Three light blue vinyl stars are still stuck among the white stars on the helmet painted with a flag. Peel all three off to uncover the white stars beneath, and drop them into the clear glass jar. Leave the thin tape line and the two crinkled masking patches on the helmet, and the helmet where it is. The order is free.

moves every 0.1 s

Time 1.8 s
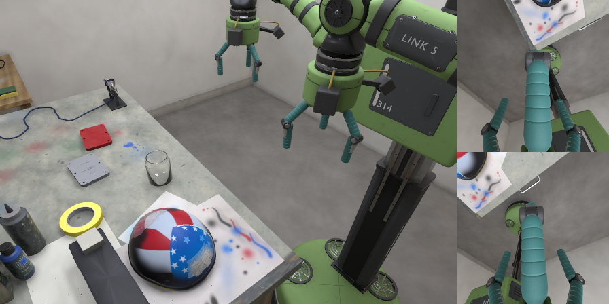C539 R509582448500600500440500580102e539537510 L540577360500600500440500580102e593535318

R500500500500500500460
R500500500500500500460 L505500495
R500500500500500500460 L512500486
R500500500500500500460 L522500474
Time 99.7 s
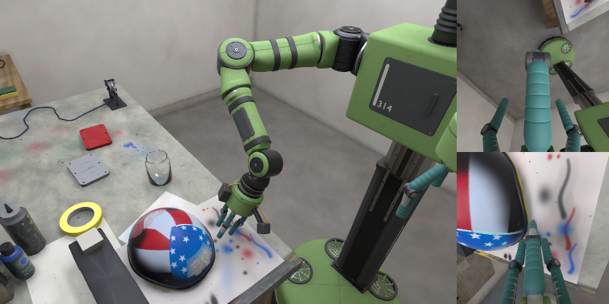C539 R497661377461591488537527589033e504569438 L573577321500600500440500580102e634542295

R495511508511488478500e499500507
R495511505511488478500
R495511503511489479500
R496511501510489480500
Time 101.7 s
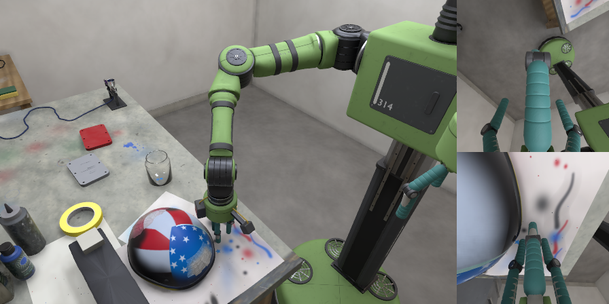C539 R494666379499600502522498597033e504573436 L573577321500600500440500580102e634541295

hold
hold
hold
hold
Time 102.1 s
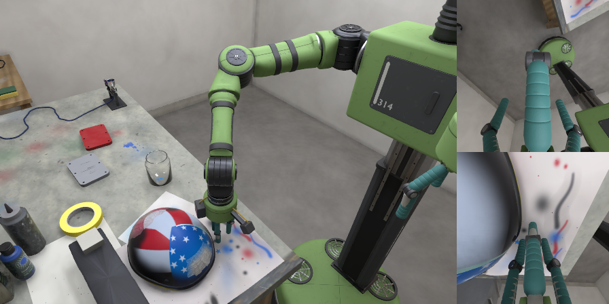C539 R494666379499600502522498597033e504573436 L573577321500600500440500580102e634541295

hold
hold
hold
hold
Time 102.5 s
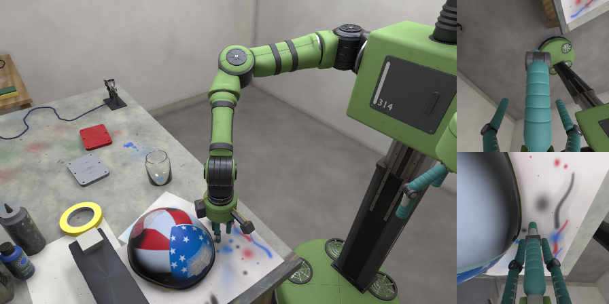C539 R494666379499600502522498597033e504573436 L573577321500600500440500580102e634541295

hold
hold
hold
hold
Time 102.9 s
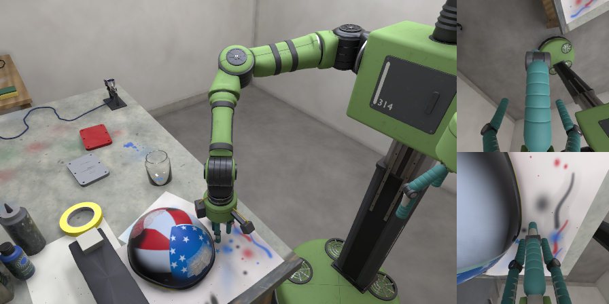C539 R494666379499600502522498597033e504573436 L573577321500600500440500580102e634541295

hold
hold
hold
hold
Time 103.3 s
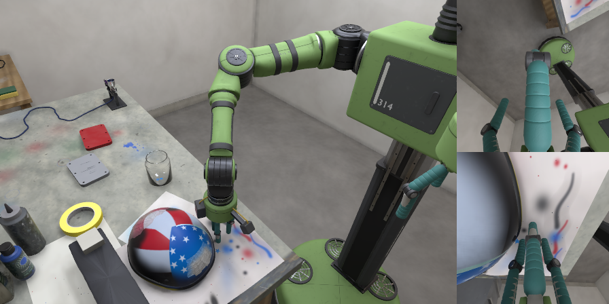C539 R494666379499600502522498597033e504573436 L573577321500600500440500580102e634541295

hold
hold
hold
hold
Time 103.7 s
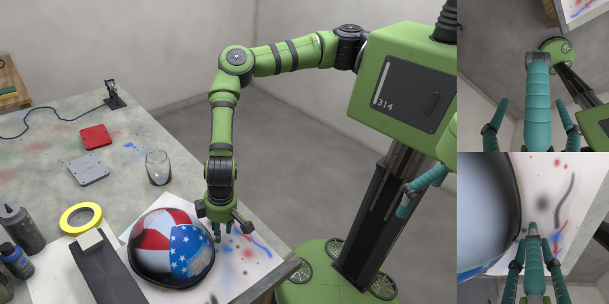C539 R494666379499600502522498597033e504573436 L573577321500600500440500580102e634541295

hold
hold
hold
hold
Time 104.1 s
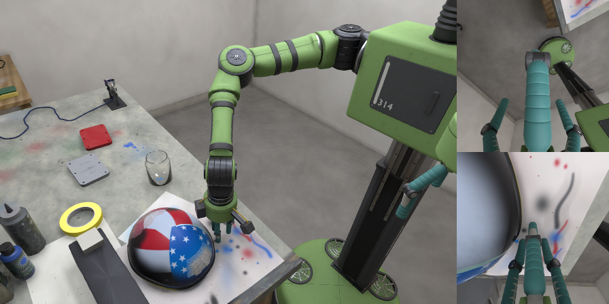C539 R494666379499600502522498597033e504573436 L573577321500600500440500580102e634541295

hold
R501503490500507499500
R502506481500512499500
R502508480500513499500
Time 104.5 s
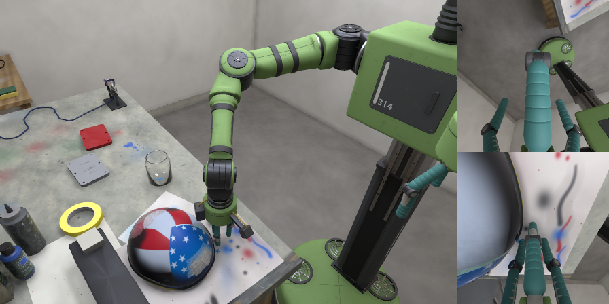C539 R495667377499600502527498596033e505574434 L573577321500600500440500580102e634541295

R501509486
R500509494
R499508499
R500506500
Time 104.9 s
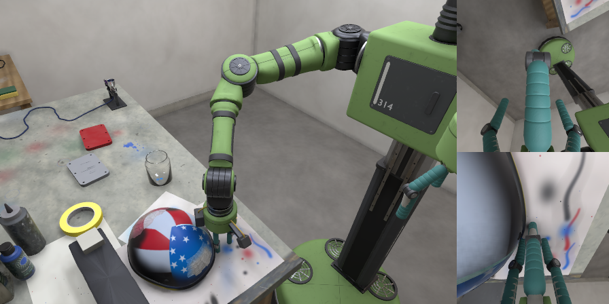C539 R495670373500600503534497594033e506577431 L573577321500600500440500580102e634541295

R502503501
R505502502
R509502503
R514502504
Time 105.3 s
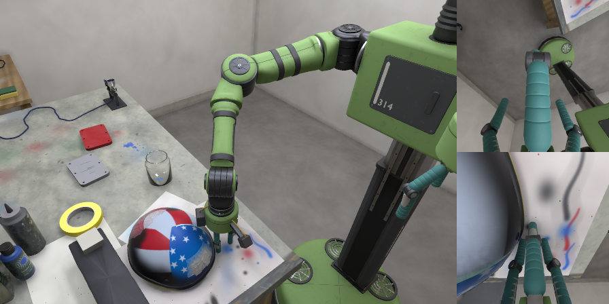C539 R496670374499600502534498594033e506576431 L573577321500600500440500580102e634541295

R518502506
R521502507
R521502508
R519499507
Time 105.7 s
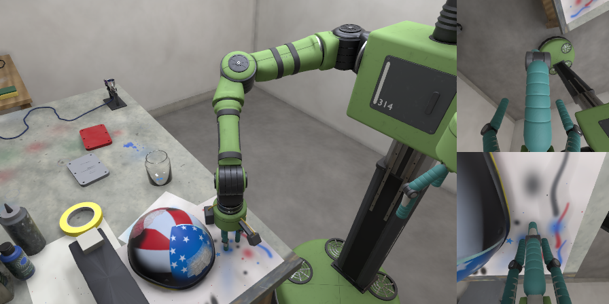C539 R501670375499600502535499594033e505576433 L573577321500600500440500580102e634541295

R515496506
R511490504
R506484502
R503486501
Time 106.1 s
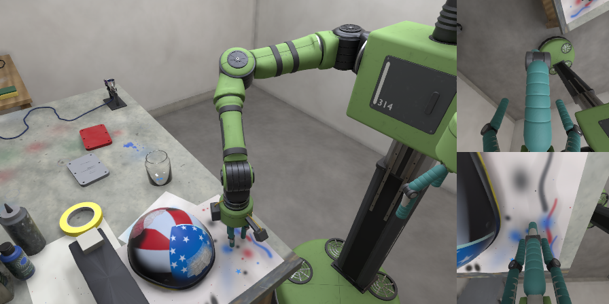C539 R504667376500600502534498594033e505574434 L573577321500600500440500580102e634541295

hold
R501496500
hold
hold
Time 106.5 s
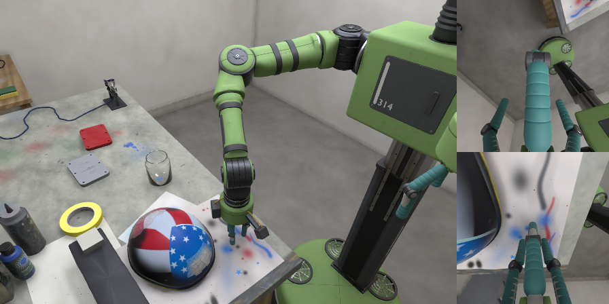C539 R505665376500600502534498594033e505572435 L573577321500600500440500580102e634541295

hold
hold
hold
hold
